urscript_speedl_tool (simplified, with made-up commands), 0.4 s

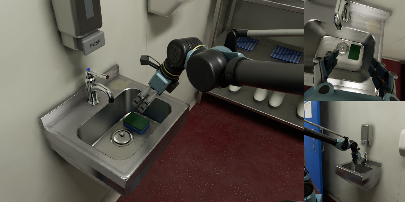R 3 565 670, -39 88 26, 56 0 83, 100. Camera 1482, 2 65 76, 100 -3 0

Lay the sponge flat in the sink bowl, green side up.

speedl(in_tool([-0.001, -0.001, -0.037, 0.00, -0.01, 0.00]), a=5)
rq_move(43)
